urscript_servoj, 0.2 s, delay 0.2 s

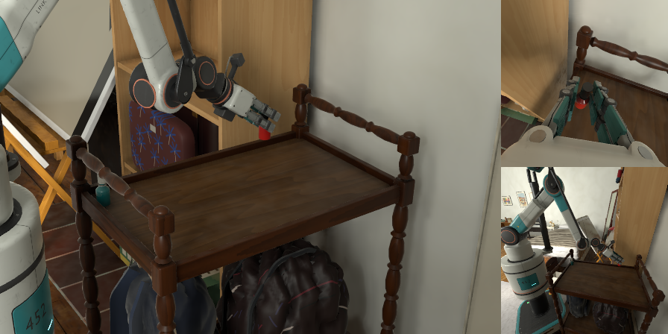R joints -65 50 158 -15 37 -161, 397 673 790, 49 64 -59, 80 -60 0, 26. Torso joints 24. Camera 637 -890 1420, -15 89 -43, 98 18 1
servoj([-1.1258, 0.8780, 2.7620, -0.2694, 0.6538, -2.8094])
rq_move(199)
set_torso([0.024])

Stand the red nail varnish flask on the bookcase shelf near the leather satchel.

servoj([-1.1388, 0.7878, 2.7674, -0.2870, 0.6553, -2.7876])
rq_move(255)
